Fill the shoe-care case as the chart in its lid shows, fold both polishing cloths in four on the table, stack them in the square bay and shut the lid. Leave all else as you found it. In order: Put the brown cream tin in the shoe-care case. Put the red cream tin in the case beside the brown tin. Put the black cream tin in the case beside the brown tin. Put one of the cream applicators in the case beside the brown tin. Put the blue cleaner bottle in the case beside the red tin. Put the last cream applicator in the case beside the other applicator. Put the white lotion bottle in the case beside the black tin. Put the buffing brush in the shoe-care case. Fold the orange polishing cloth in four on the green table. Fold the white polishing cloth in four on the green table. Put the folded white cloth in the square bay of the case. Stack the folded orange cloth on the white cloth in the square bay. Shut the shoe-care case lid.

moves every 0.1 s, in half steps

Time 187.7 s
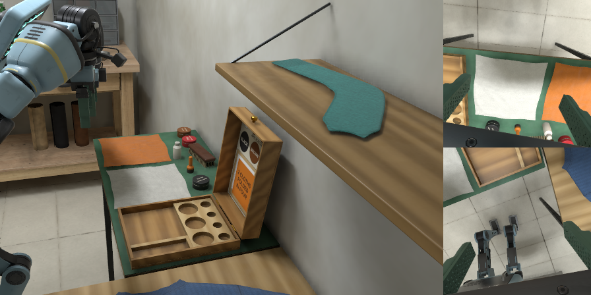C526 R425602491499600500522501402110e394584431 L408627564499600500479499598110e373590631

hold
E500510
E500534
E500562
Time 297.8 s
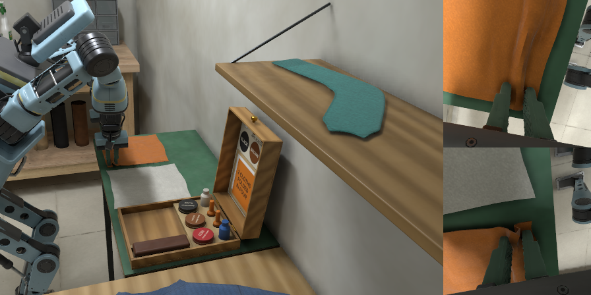C526 R409698607494598516406499466014e417581554 L392699655506598484406500466016e357620730

hold
R502504501500500500497 L500506500500500500495
hold
R500504500500500500497 L497506501
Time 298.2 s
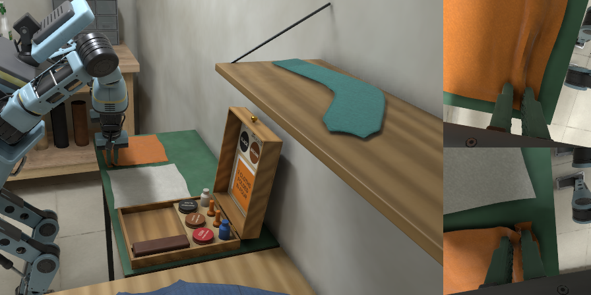C526 R409698607494598516406499466012e417581554 L392699655507598484406501466011e356620730

hold
R500504500500498500503
R500504500500498500497 L497506501501500503496
R500504500500500500497
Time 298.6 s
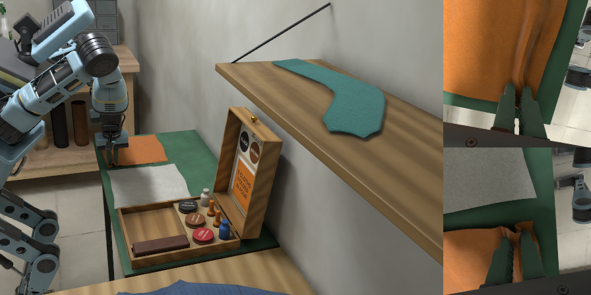C526 R409698607494598516406500465011e417581554 L392699655506598484406501466006e356620730

hold
R501504498498500499497
hold
R500504500500500500505
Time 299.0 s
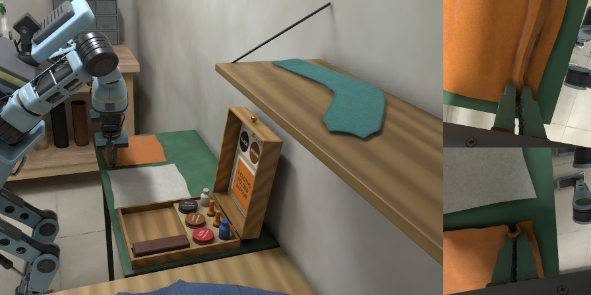C526 R409698607494599516406500466002e417581554 L392699655506598484406500466006e356620730

R500504500500500500497 L497506501499500502497
R500504500500500500497
R498504499499500502497
R501504498500500500497 L497506501502500501500
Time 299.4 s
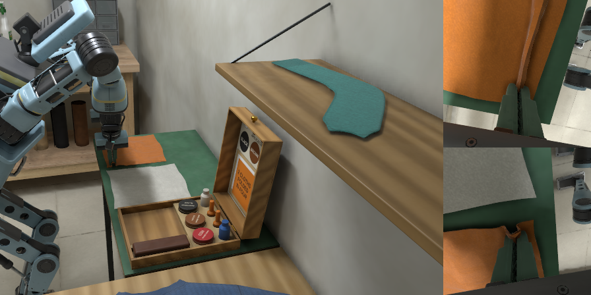C526 R409698607494598516406500466003e417581554 L392699655506598483406500466002e356620731

R500504500500500500500
L497506501502500501497
R500504500500500500504
hold
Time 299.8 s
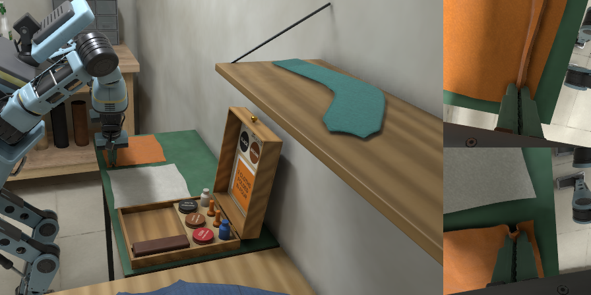C526 R409698607494598516406500466002e417581554 L392699655507598484406501466002e356620730

L497506501499500502504
hold
hold
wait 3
R503498499 L499500502
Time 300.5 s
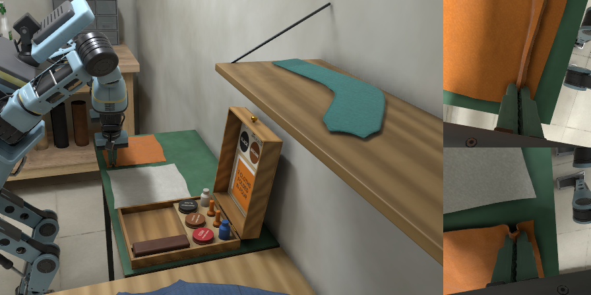C526 R409698607494598516406500466002e417581554 L392699655507598483406500466002e356620731

R503490499 L501490503
R506478502e507504469 L505478504
R508470503e513512452 L507470505
R514466503499500502500e517520447 L511466504501500503500
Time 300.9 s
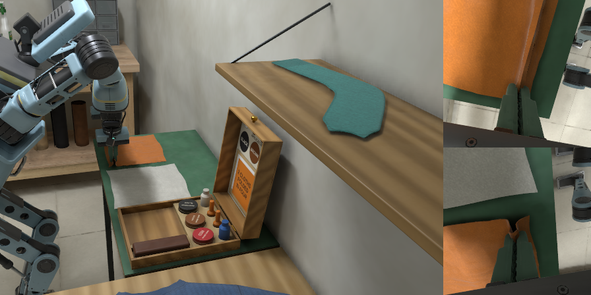C526 R410694608494598517406500465002e418582547 L393694656506598483406500466002e355618731

R518466504499500504500e518524449 L515466505501500504500
R521468506496500505500e520530456 L519468507498500506500
R523472508496500505500e521536465 L522470510498500506500
R526476509497500508500e521538471 L526474511497500508500
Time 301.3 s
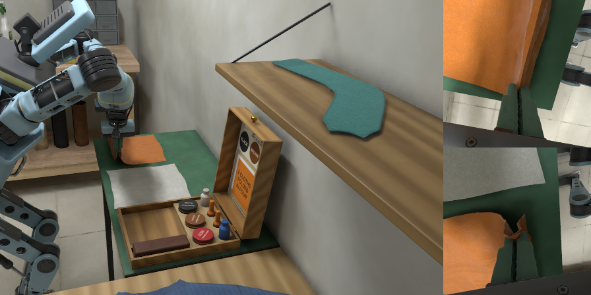C526 R414687609491598515406497465002e423589538 L396688657503598482406497466002e355615730

R529478508497502508500e519536477 L528478512498500510500
R531484509497502509500e520540486 L530484511498500510500
R533488510495500509500e521542495 L532488512497500509500
R533490510495500509500 L529490513497500509500
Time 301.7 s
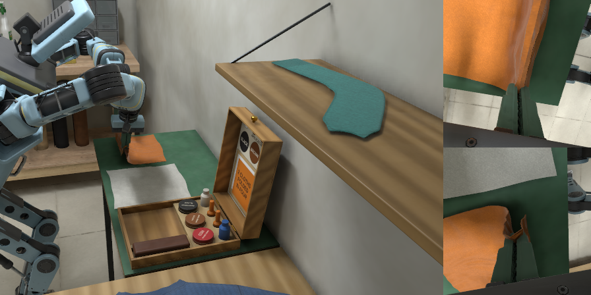C526 R421683611484598512407489466002e427597534 L404683659495598480407488466002e357615729

R528492510497500509500 L528492512498500510500
R521494507497500508500 L520494509499500508500
R514496503 L512496507
R506498502497500501500 L505498504
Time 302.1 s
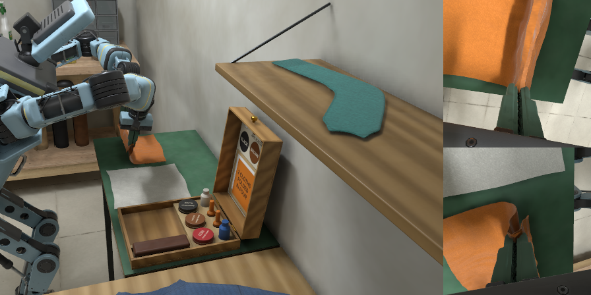C526 R426681613478597511407483466002e429601536 L409682661490597478408483466002e360616727

hold
hold
hold
hold
R506502500499500502500 L505502504499500502500
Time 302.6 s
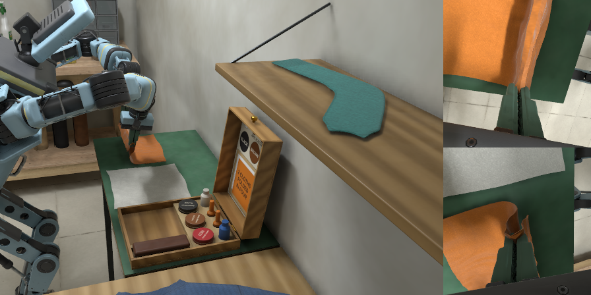C526 R426681613478597510407482467002e429601536 L409682661490597478408483466002e360616727

R514504503499500504500 L512504507498500506500
R521506506498500506500 L520506509497500508500
R527508508497500508500 L526506511498500510500
R531508509497500509500 L531506513498500510500
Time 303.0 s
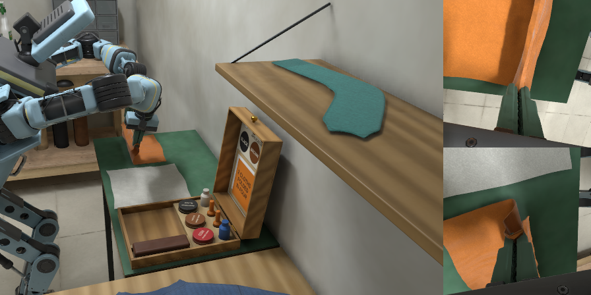C526 R430682614474596509408479467002e430604538 L412682663486596476408478467002e363618725

R533510510494500511500 L533510514498500510500
R533514510494500511500 L531512515496500511500
R531516509494498511500 L527516514496500511500
R527520508494498511500 L527520514498500512500
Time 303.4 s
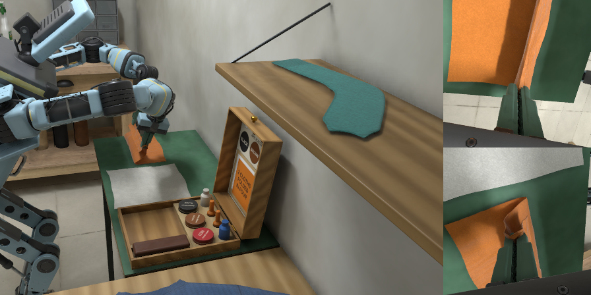C526 R436684617466594507410470467002e432610544 L419684665477594473411469468002e368622721

R525524507494500511500 L526524511498502512500
R525526507495500513500 L524526511497502514500
R523526506495500513500 L521528512497500514500
R519528505494500511500 L517528511498500512500
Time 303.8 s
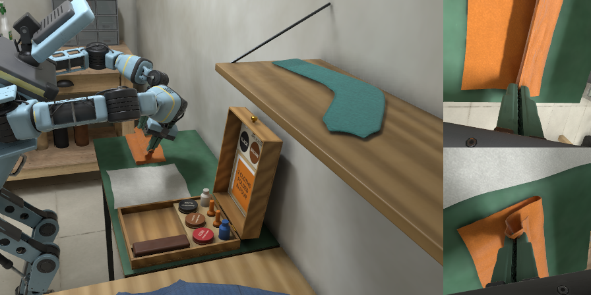C526 R442689619455589503415459468002e434618551 L425690667467590470414458469002e374627715

R516528504495500509500 L514526509498500510500
R512522502496500505500 L508522507500500506500
R508514501497500503500 L504516506501500504500
R504508499 L502508505
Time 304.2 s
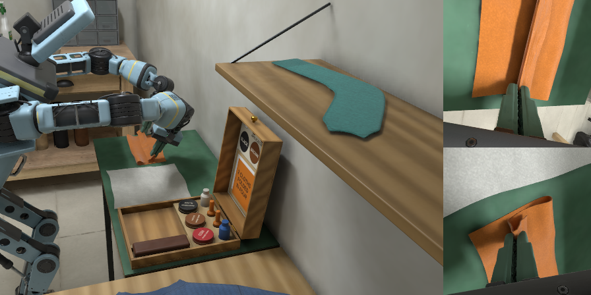C526 R445694620450587501417453469002e434624556 L428694668463587468417453470002e377631712

L501504504
L499502504502500501500
R501500498
L499500504
R497492497e498484499 L495494502e497486503
R493484495 L489486500
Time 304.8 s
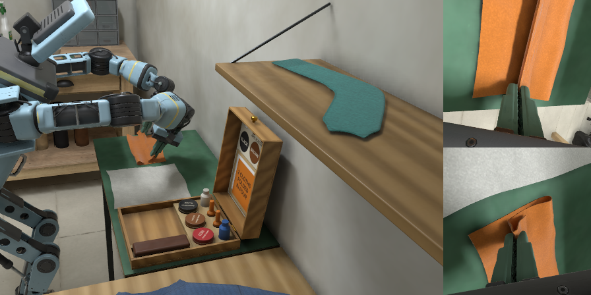C526 R445693620450587501417453469002e434623556 L428694668462587468417453470002e377630712

R488488493 L481490500
R482498491 L479502499
R489510494496500499500 L487514500
R498516495 L495518502
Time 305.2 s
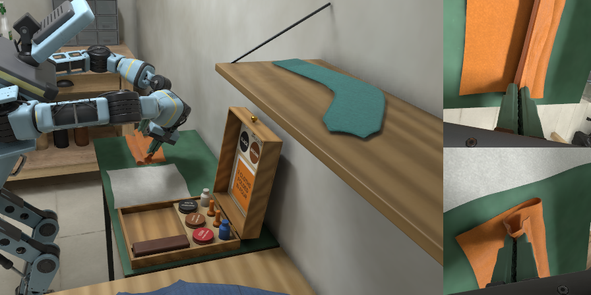C526 R441692619451587501417453470002e434621554 L424693667462587468417453470002e375629714

R501514496 L499514504
hold
hold
hold
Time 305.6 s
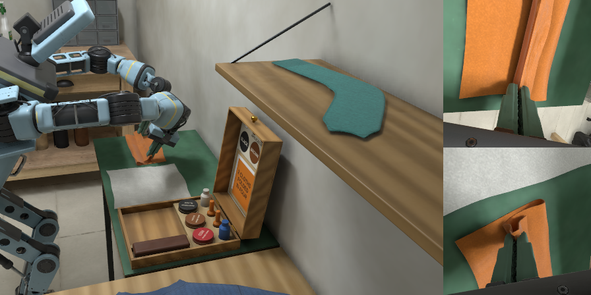C526 R441694619450587500417453470002e434622554 L424695667462587468417453470002e375630714

R506502500499500497510 L504500506502500501510
R510502502499500497520 L508500507502500501520
R509500503 L509500503502500501500
R509500503500500500510 L508500503502500501516
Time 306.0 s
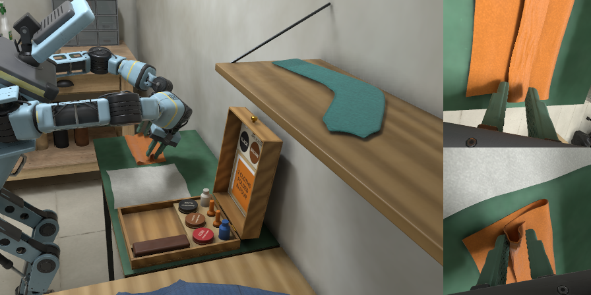C526 R443694619451587500417453470029e434622555 L426695668462587468417453470029e376630713

R509500503 L509500503
R509500503500500500509 L509502503500500500510
R509500505 L509500503
R507500505 L508500503
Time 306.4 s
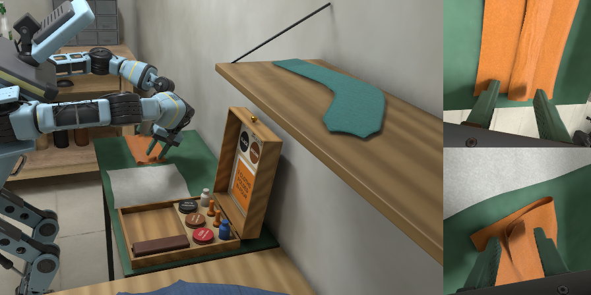C526 R445694620451587500417453470041e434623557 L428695669462587468417453470042e377631711

R506500502 L506500502
hold
hold
hold
R498492499502500494500 L498492499502500494500
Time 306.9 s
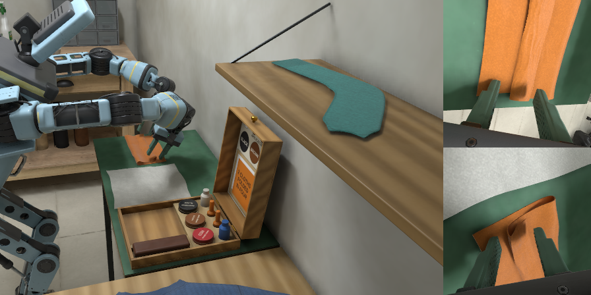C526 R446694620451587500417453470041e434624557 L428695669462587468417453470042e377631711

R498484499504498489497 L499484497504500489496
R497476501506500483500 L499476497506500483500
R496476501508500477493e495454466 L497474497508500477493
R489484496509500474500e493448461 L491482497509500474500
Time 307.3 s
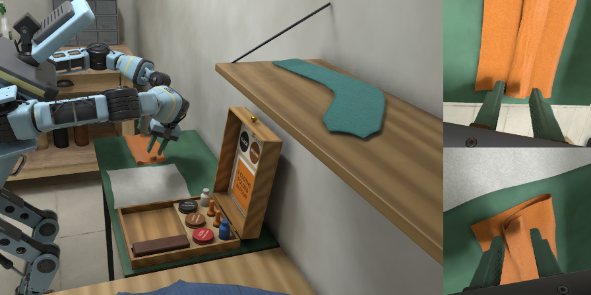C526 R445690620462593504412465468032e433616552 L428690668473592472412465468031e373626716

R483494494510500472493 L483494494510500472493
R481500495510500472500 L479502493511500470500
R479506493510498472493 L479506493510500472493
R481516493511498476500 L481516493509500476500
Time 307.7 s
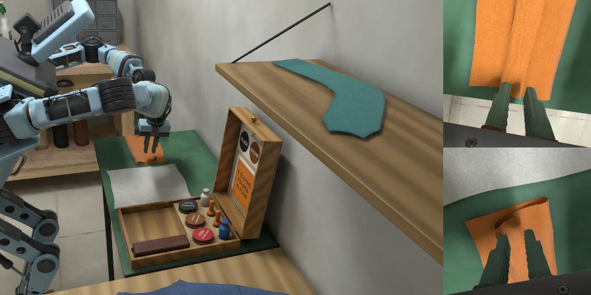C526 R441690619483598511407488466018e431607544 L424690667494598480407488466017e366620723

R483526494509500482493 L484526492506500479493e482494515
R487530495505500487500 L488530493503500486500
R492526497503500492496 L492526497503500492497
R496514499 L496516499
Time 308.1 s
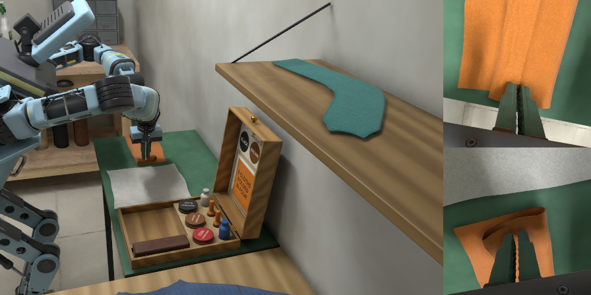C526 R438696618494599516406500465005e431606541 L421696666506598484406500466004e363620726

R498506499500500500497 L498506499500500500497
hold
hold
R504500501 L504500501
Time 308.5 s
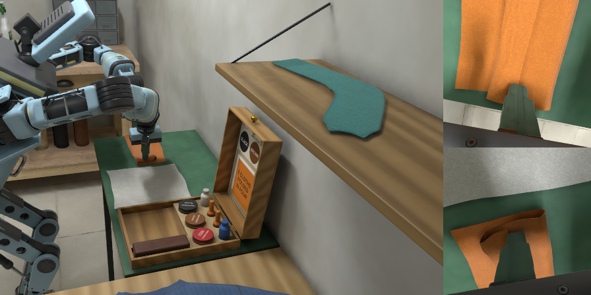C526 R438696618494599516406500465000e431606541 L421697666506598484406500466000e363621726

R506500502 L506500502
R509500503 L509500503
R511500504e500498506 L513500505
R513500505 L515500505
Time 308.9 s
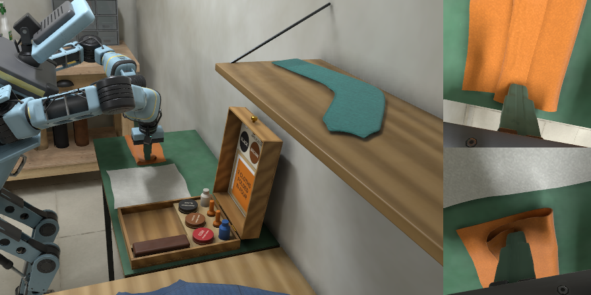C526 R440696618494599516406500465000e431606542 L423697666506598484406500466000e364621725

R515500505 L513500505
R515500505 L514500507
R515500505 L514500507
R515500505 L515500505
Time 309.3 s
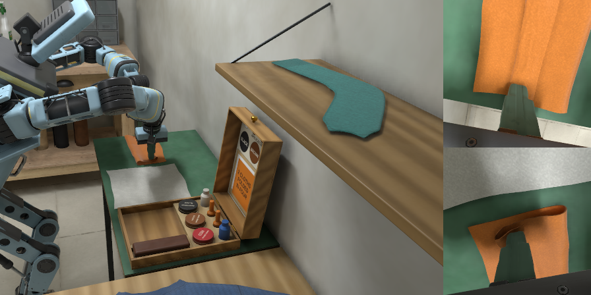C526 R443696619494599516406500465000e432607543 L426697668506598484406500466000e365622724

R515500505 L515500505
R515500505 L515500505
R515500505 L515500505
R515500505 L515500505
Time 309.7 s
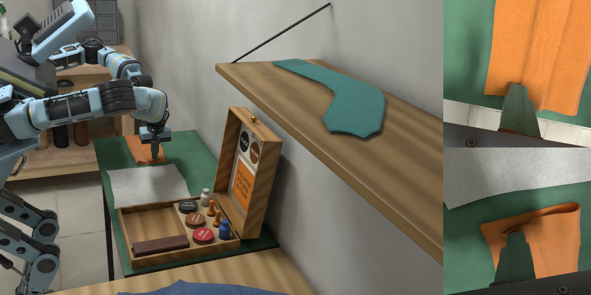C526 R446696621494599516406500465000e432609545 L429697669506598484406500466000e366622723

R515500505 L515500505
R513500505 L513500505
R513500505 L511500504
R509500503 L509500503
